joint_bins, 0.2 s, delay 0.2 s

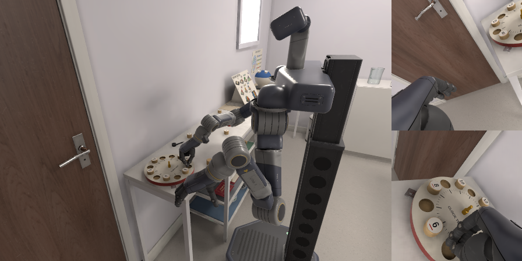R joints 3 52 -75 90 23 -77 53, 451 120 835, -1 4 -100, 90 44 1, 0, tips 16 48 122, 26 49 125, 5 48 123, -10 41 63, -21 39 57. L joints 107 24 -35 131 51 -115 -22, 252 426 930, 0 0 -100, -98 -20 0, 96, tips 15 12 123, 21 -106 124, 4 -106 125, -13 -107 122, -28 -104 102. Torso joints 535. Base. Camera 16 900 1430, 40 -81 -42, -90 -43 -4

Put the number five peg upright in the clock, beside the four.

139 127 124 157 125 103 142 135 128 125 128 128 131 127 128 133 128 128 128 129 128 128 128 128 127 128 128 128 128 127 255 128 128 128 128 128 128 128 128 128 128 128 128 128 128 128 128 128 128 128
